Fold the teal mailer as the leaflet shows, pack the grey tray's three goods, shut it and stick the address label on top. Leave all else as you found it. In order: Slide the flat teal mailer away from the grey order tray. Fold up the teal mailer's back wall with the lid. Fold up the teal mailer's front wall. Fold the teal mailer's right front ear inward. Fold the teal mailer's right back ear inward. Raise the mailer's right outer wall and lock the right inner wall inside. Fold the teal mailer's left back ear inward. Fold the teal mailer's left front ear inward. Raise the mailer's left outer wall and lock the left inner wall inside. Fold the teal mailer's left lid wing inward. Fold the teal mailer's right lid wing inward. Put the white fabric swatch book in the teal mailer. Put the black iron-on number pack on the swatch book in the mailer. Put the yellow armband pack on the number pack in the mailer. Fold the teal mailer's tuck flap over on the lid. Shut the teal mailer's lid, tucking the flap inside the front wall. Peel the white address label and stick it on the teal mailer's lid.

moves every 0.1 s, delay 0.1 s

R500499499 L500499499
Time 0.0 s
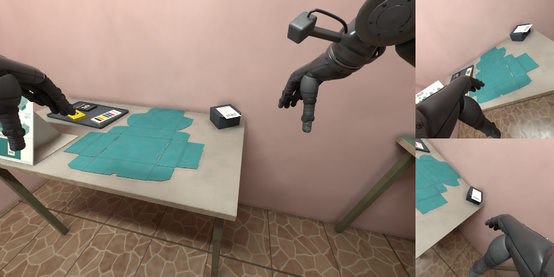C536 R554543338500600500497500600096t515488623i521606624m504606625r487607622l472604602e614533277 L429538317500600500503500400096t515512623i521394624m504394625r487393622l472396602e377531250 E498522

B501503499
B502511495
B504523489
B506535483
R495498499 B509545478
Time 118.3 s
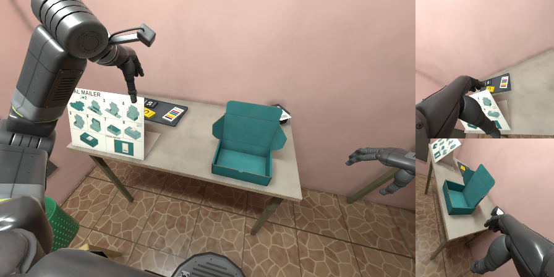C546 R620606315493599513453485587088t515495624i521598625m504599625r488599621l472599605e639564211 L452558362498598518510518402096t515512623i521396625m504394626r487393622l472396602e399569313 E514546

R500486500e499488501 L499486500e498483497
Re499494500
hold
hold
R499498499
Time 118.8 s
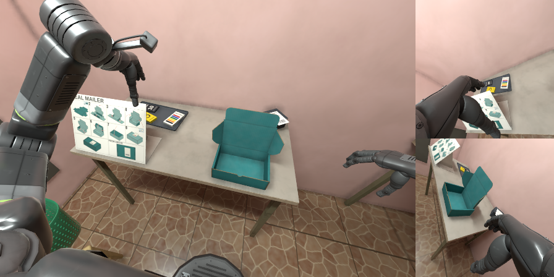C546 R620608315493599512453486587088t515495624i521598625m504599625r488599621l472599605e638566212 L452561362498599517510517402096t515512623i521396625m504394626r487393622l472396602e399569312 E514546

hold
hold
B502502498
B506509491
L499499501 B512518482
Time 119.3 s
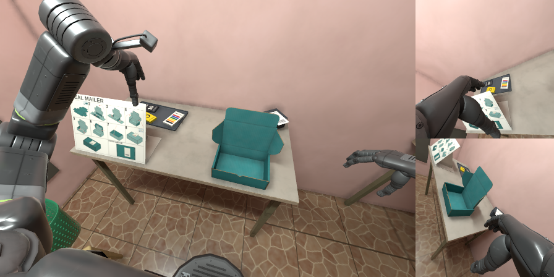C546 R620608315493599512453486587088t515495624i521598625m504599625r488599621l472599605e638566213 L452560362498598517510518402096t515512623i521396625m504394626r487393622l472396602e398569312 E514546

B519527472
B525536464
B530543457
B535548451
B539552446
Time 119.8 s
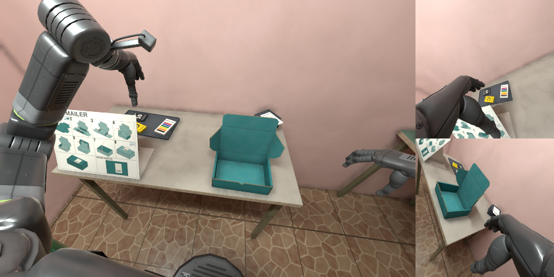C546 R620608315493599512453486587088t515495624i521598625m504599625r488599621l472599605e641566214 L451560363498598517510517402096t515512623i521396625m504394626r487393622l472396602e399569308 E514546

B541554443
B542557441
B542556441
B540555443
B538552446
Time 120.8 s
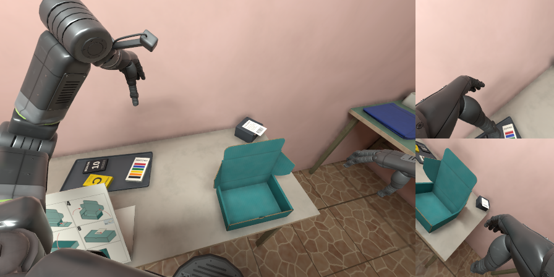C546 R621608315494599512453487587088t515495624i521598625m504599625r488599621l472599605e641566211 L452561362498599517510517402096t515512623i521396625m504394626r487393622l472396602e401569309 E514546

B507510490
hold
hold
hold
hold
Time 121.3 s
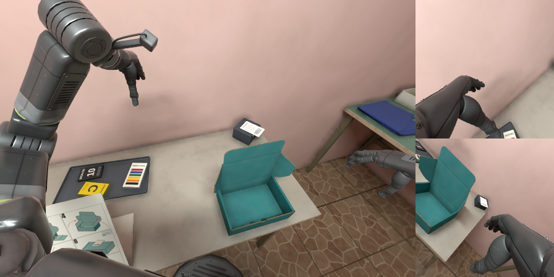C546 R620608315493599512453486587088t515495624i521598625m504599625r488599621l472599605e638565212 L452560362498598517510518402096t515512623i521396625m504394626r487393622l472396602e399569313 E514546

hold
hold
L499501501
L502504500499498499500e500499500
L504509501498496498500e500498500
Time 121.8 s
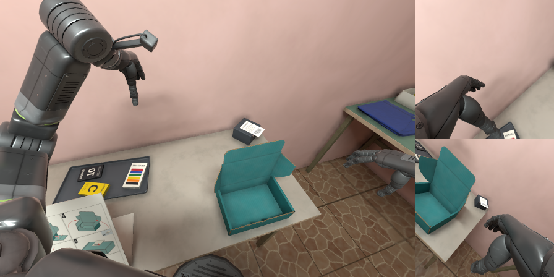C546 R620608315493599512453486587088t515495624i521598625m504599625r488599621l472599605e638566212 L452560362498599517510517402096t515512623i521396625m504394626r487393622l472396602e399569312 E514546

L506515503496494497500e497496499
L506521505495492497500e497496499
L506527506494490496500e497495499
L506533506493488495500e496496498
L504540505492485495500e496495498
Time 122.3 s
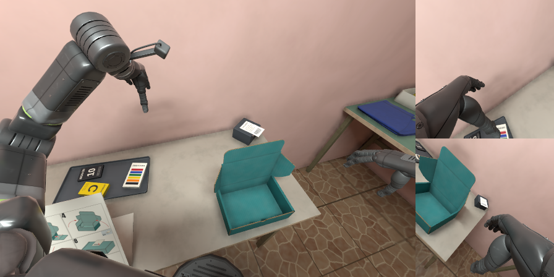C546 R620608315493599512453486587088t515495624i521598625m504599625r488599621l472599605e638566212 L455570364501600510523509403096t515512623i521396625m504394626r487393622l472396602e398568312 E514546

L502545504492482495500e495495497
L498550503492479495500e495494497
L493554501493477496500e494494496
L487557499493475497500e494494496
L481558496494474498500e493493495
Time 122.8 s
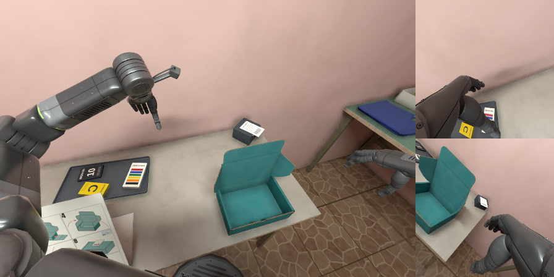C546 R620608315493599512453486587088t515495624i521598625m504599625r488599621l472599605e638566212 L455593365507600498553495415096t515512623i521396625m504394626r487393622l472396602e396565311 E514546

L475559493495472499500e494495495
L470558490496471500500e493496494
L466555488497471501500e494495495
L463551485498471502500e494494495
L460547483499472504500e494495495
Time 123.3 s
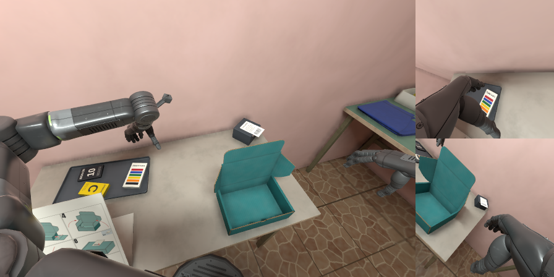C546 R620608315493599512453486587088t515495624i521598625m504599625r488599621l472599605e638566212 L442621361510599495585489448096t515512623i521396625m504394626r487393622l472396602e393563308 E514546

L460542481500474505500e495497495
L461537481501477505500e495497495
L465531482501480505500e495498495
L469525483501483505500e496499496
L474518485501486504500e497498497
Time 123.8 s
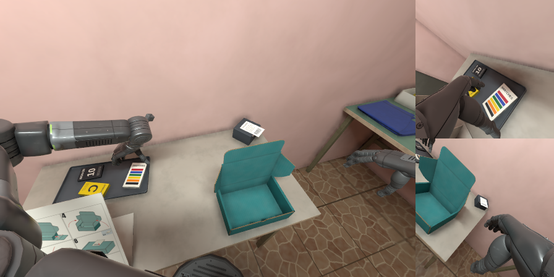C546 R620608315493599512453486587088t515495624i521598625m504599625r488599621l472599605e638566212 L424640353504600498599496484096t515512623i521396625m504394626r487393622l472396602e390561306 E514546

L480513488501489503500e498498498
L487508493501493502500e499499499
Le500499500
L498500499
hold
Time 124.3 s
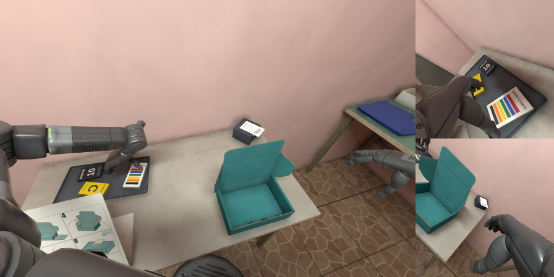C546 R620608315493599512453486587088t515495624i521598625m504599625r488599621l472599605e638566212 L417645349500600500600500498096t515512623i521396625m504394626r487393622l472396602e389561305 E514546

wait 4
L500499499
hold
hold
hold
L500519500t500496502i500503501m500503500r500504500l500502501
L500538500t500493503i500502501m500501500r500507500l500504503
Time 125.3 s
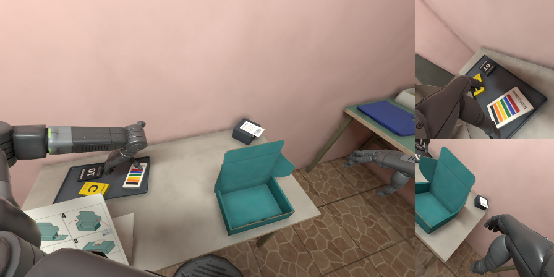C546 R620608315493599512453486587088t515495624i521598625m504599625r488599621l472599605e638566212 L417645349500600500600500497096t515512623i521396625m504394626r487393622l472396602e389560305 E514546

L500548499t500489503i500504501m500501500
L500542500t500497500i500503500m500503500r500502500l500501501
L499532500501500500500i500503500m500504500r500501500l500501501
L500522499m500504500
L500511499t500499500m501500500e505503504
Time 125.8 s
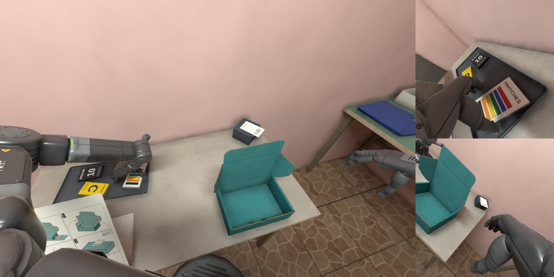C546 R620608315493599512453486587088t515495624i521598625m504599625r488599621l472599605e638566212 L417664349500600500600500498090t515505625i521402626m504399626r488400622l472400605e394569308 E514546

L500504499t500492502i500504501m500501500
Lt499500500i500499500m500502500
Lt500499500i500501500r500503500l500503501
Lt500500499i500502499m500504500r500505500l500505502
Lt500498499m500504499r500505500l500505502
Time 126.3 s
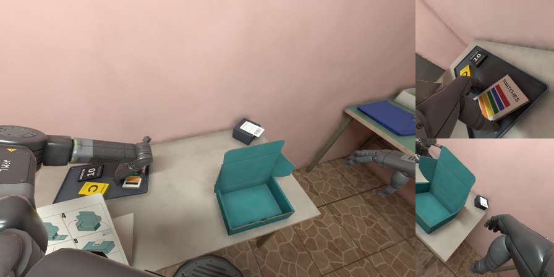C546 R620608315493599512453486587088t515495624i521598625m504599625r488599621l472599605e638566212 L417666349500600500600500497086t515502625i521403626m504401626r488402622l473405607e395569309 E514546

Lt500497500i500503500m500504500r500505500l500506501
Lt500496500i500505500m500505500r500505500l500505501
Lt500495500m500505500r500505500l499503500
Li500504500m500505500r500505500l499499499
Lt500501500i500499500m500505500r500505500
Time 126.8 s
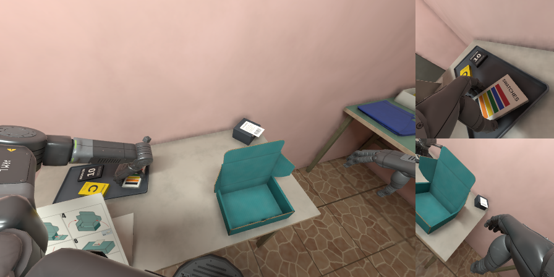C546 R620608315493599512453486587088t515495624i521598625m504599625r488599621l472599605e638566212 L417665349500600500600500497075t515498625i521409626m504408625r488409622l474417611e395569309 E514546

Li500499500m500505500r500499500l499497498
Lm500501500r500499500l499496498
Lt500492500i500503500r500501500l499492498
Lt500485500i500506500m500501500r500501500
Lt500482500i500508500m500503500r500502500l499494498
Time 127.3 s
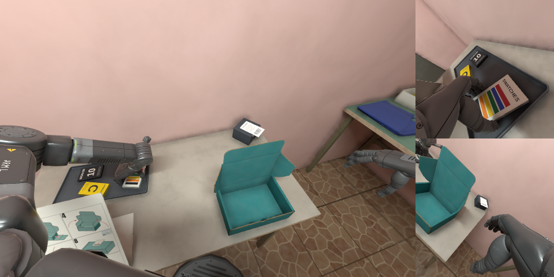C546 R620608315493599512453486587088t515495624i521598625m504599625r488599621l472599605e638566212 L417665349500600500600500497073t515498624i521410626m504410625r487410622l473414610e395569309 E514546

L499495500t500485500m500505499
L500490500t500485500i500509500m500506499r500503500
L500481500l500502501
L500475500i500508500m500506500
L499466500
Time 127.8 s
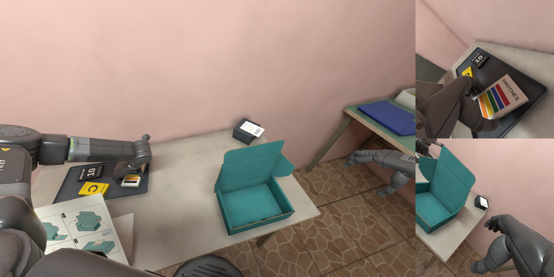C546 R620608315493599512453486587088t515495624i521598625m504599625r488599621l472599605e638566212 L417661349500600500600500498071t516496624i521411625m504411625r487411621l473411609e394568309 E514546

L500464499l500499500
L500473499
hold
hold
hold
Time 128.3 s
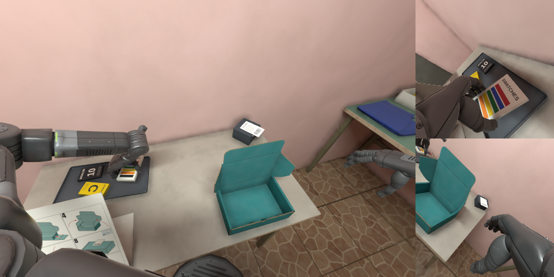C546 R620608315493599512453486587088t515495624i521598625m504599625r488599621l472599605e638566212 L417650349500600500600500497071t516496624i521411625m504411625r487411621l473411609e390563306 E514546

L500499500
hold
L499491498500504500500
L496476496500512500500
L496466494500518500500
L498465493500521500500
L503472494500521500500e485486482
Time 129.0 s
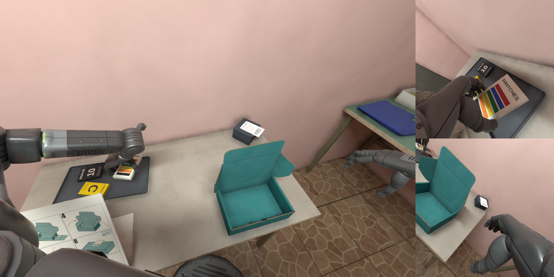C546 R620608315493599512453486587088t515495624i521598625m504599625r488599621l472599605e638566212 L416643348500600500599500485071t516496624i521411625m504411625r487411621l473411609e386560301 E514546

L507479497500522500500
L512487500500521500500
L515491501500521500500
L517495502500521500500
L519497502500522500500
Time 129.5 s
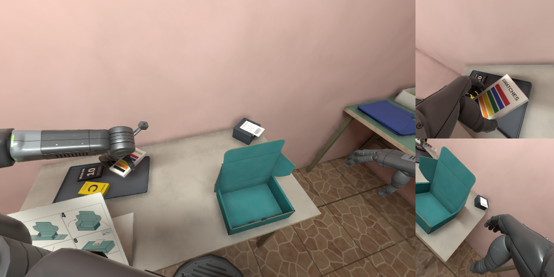C546 R620607315493599512453486587088t515495624i521598625m504599625r488599621l472599605e638566212 L420634347500600500588500452071t516496624i521411625m504411625r487411621l473411609e381556295 E514546

L520499502500521500500
L520500502500521500500
L521501502500521500500t499484500
L522501502500521500500
L523502500500521499500
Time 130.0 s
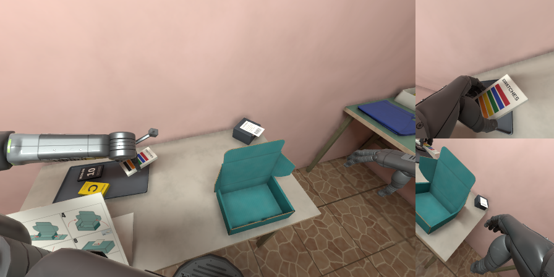C546 R620607315493599512453486587088t515495624i521598625m504599625r488599621l472599605e638566212 L430633348499600500566500425071t516496624i521411625m504411625r487411621l473411609e381556295 E514546

L523503499500520499500
L524504496500520499500e504498505
L527505494500519500500e505499508
L529505491500518500500e507501510
L531508487500517500500e508505511
